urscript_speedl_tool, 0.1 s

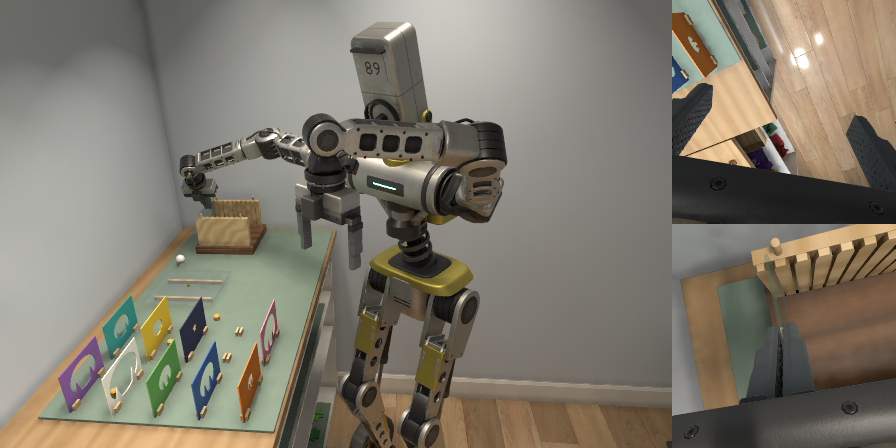R -494 709 1780, 6 86 50, 99 0 -12, 2. L -30 429 834, 0 100 0, 71 0 -70, 110. Base. Camera 860, -2 41 91, 100 4 0

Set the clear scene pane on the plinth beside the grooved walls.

speedl(in_tool([-0.027, -0.001, 0.045, 0.00, 0.00, 0.00]), a=5) # right
rq_move(255) # right
speedl(in_tool([0.000, 0.000, 0.000, 0.00, 0.00, 0.00]), a=5) # left
rq_move(0) # left
set_base([0.000, 0.000, 0.00])
